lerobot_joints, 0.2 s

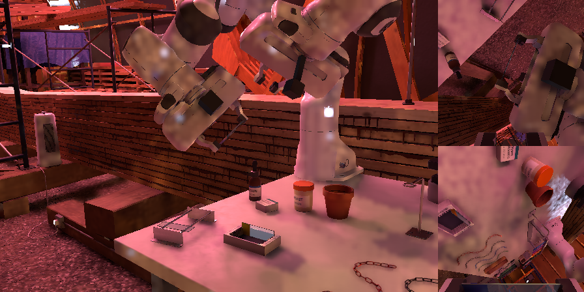R joints -73 49 80 128 -9 67 -62, 496 -232 1052, -47 55 -69, -84 -3 55, 74. L joints 8 13 51 123 70 7 -134, 450 -158 1154, 18 -73 -66, 80 -28 53, 24. Camera 1012 446 1200, -58 -79 -20, -81 59 -3
{"right_j1.pos": -72.6, "right_j2.pos": 49.5, "right_j3.pos": 79.8, "right_j4.pos": 128.3, "right_j5.pos": -8.7, "right_j6.pos": 67.1, "right_j7.pos": -62.1, "right_grip.pos": 93, "left_j1.pos": 7.6, "left_j2.pos": 13.4, "left_j3.pos": 51.0, "left_j4.pos": 123.1, "left_j5.pos": 69.8, "left_j6.pos": 6.8, "left_j7.pos": -134.3, "left_grip.pos": 30}

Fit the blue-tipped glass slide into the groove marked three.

{"right_j1.pos": -70.2, "right_j2.pos": 52.9, "right_j3.pos": 80.0, "right_j4.pos": 124.3, "right_j5.pos": -7.9, "right_j6.pos": 75.2, "right_j7.pos": -66.4, "right_grip.pos": 83, "left_j1.pos": 7.6, "left_j2.pos": 13.4, "left_j3.pos": 51.0, "left_j4.pos": 123.0, "left_j5.pos": 69.8, "left_j6.pos": 6.9, "left_j7.pos": -134.3, "left_grip.pos": 30}
